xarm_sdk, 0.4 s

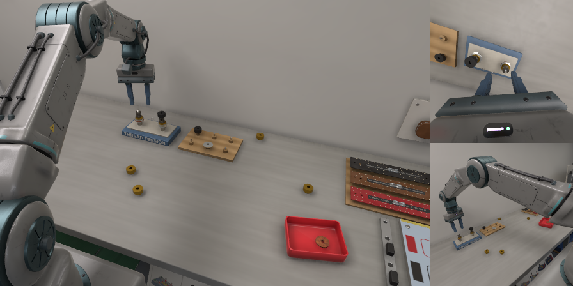R 713 203 942, -1 -1 -100, -38 93 -1, 42. Base. Camera -73 -326 1435, 77 26 -58, 33 -94 3
arm.set_servo_cartesian([713.4, 203.4, 941.7, -179.6, -0.8, -157.9])
arm.set_gripper_position(328)
base.move(0.0, 0.0, 0.0)

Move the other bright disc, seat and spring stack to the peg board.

arm.set_servo_cartesian([710.7, 215.4, 931.0, -179.7, -0.8, -157.8])
